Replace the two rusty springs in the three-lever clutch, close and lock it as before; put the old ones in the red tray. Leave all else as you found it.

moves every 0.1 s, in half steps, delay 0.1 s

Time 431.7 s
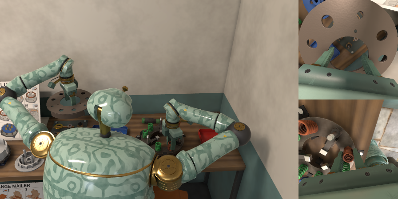C533 R529730500499600499541500409027e587673457 L404702546499600500444500583078e347666506

R501434497
R499424496
R499428496
R501454496
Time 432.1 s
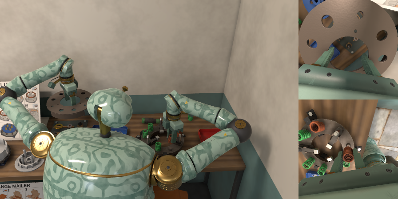C533 R529719500499600500541500409027e586668456 L404702546499600500444500583078e347666506

R501482497
hold
hold
hold
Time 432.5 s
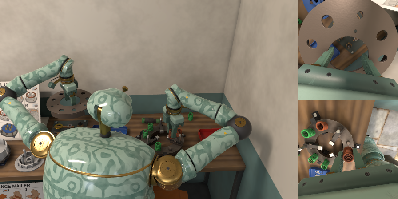C533 R529713500499600499541500409027e586665456 L404702546499600500444500583078e347666506

hold
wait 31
R546498525500470500500
R589500553500440500500
R610500567502426499500e506492479
